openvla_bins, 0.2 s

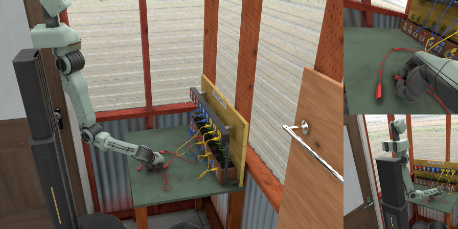R -121 317 1858, -21 74 64, 70 -34 62, 0, tips 22 41 128, 25 67 131, 8 53 89, -13 48 79. Base. Camera 1121, -2 -89 -45

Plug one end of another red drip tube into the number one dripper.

128 124 126 128 128 128 1 129 140 121 130 117 121 128 128 126 128 128 126 128 128 128
